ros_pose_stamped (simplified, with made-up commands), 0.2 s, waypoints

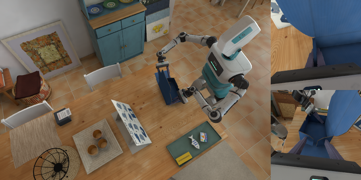R 481 -161 54, -2 88 -48, 100 2 1, 82. L 521 112 20, 78 3 -62, 3 -100 0, 9. Base. Camera 976 693 1429, -10 -49 -86, -97 22 -1
right_pose: {position: {x: 0.4809, y: -0.1609, z: 0.0539}, orientation: {x: -0.601, y: -0.616, z: -0.359, w: 0.363}}
right_gripper: {position: 0.0820}
left_pose: {position: {x: 0.5206, y: 0.1121, z: 0.0200}, orientation: {x: -0.900, y: -0.015, z: -0.435, w: 0.007}}
left_gripper: {position: 0.0093}
base: {forward: 0.0000, left: 0.0000, turn_left: 0.000}

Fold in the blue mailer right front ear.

right_pose: {position: {x: 0.4801, y: -0.1321, z: 0.0538}, orientation: {x: -0.605, y: -0.625, z: -0.346, w: 0.351}}
right_gripper: {position: 0.1221}
left_pose: {position: {x: 0.5207, y: 0.1108, z: 0.0196}, orientation: {x: -0.895, y: -0.012, z: -0.446, w: 0.006}}
left_gripper: {position: 0.0077}
base: {forward: -0.0005, left: 0.0000, turn_left: 0.000}
